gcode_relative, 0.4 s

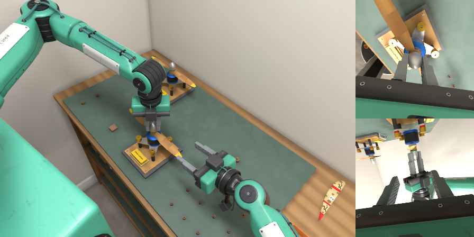R 450 -98 183, 17 96 -20, -98 18 0, 62. L 480 71 148, 0 0 -100, 65 -76 0, 24. Base. Camera 109 -305 769, 54 40 -74, 61 -79 1

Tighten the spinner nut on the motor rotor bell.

T2 G91 G1 X0.8 Y-0.1 Z0.0 A0.0 B0.0 C0.0 S38.0
